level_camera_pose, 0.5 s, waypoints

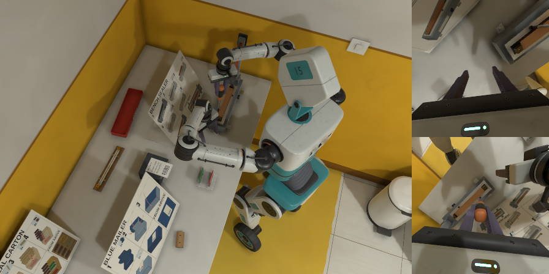R 135 1555 1154, 0 100 0, -95 0 -32, 29. L 88 1711 990, 18 98 -4, 76 -11 64, 72. Base. Camera 1788, 3 87 50, 100 -4 0
R534889539500600500405500468029 L522928497518598496576489564072 B500500500

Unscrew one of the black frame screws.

R534890539500600500400500495000 L522928497518598496576488564072
